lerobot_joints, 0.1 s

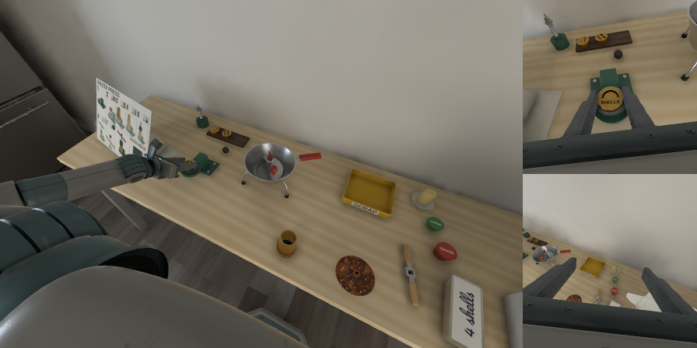R joints -5 85 75 132 -68 92 32, 374 -417 680, 78 29 -55, 32 -95 -5, 128. L joints -31 67 3 109 -151 25 40, 514 571 98, 76 0 -65, 0 -100 0, 48. Torso joints 843. Base. Head 27 51. Camera 120 35 763, 56 29 -78, 45 -89 0
{"right_j1.pos": -4.8, "right_j2.pos": 84.6, "right_j3.pos": 75.2, "right_j4.pos": 132.1, "right_j5.pos": -68.4, "right_j6.pos": 92.3, "right_j7.pos": 31.8, "right_grip.pos": 100, "left_j1.pos": -30.8, "left_j2.pos": 67.0, "left_j3.pos": 2.7, "left_j4.pos": 108.5, "left_j5.pos": -151.4, "left_j6.pos": 25.3, "left_j7.pos": 40.0, "left_grip.pos": 37, "t1.pos": 843.2, "forward.pos": 0.0, "left.pos": 0.0, "turn_left.pos": 0.0, "pan.pos": 27.0, "tilt.pos": 51.0}

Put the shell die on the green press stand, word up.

{"right_j1.pos": -4.9, "right_j2.pos": 84.7, "right_j3.pos": 75.2, "right_j4.pos": 132.1, "right_j5.pos": -68.4, "right_j6.pos": 92.2, "right_j7.pos": 31.8, "right_grip.pos": 100, "left_j1.pos": -30.8, "left_j2.pos": 66.9, "left_j3.pos": 2.7, "left_j4.pos": 108.3, "left_j5.pos": -151.2, "left_j6.pos": 25.2, "left_j7.pos": 39.7, "left_grip.pos": 51, "t1.pos": 843.0, "forward.pos": 0.1, "left.pos": -0.1, "turn_left.pos": 0.0, "pan.pos": 26.9, "tilt.pos": 51.0}
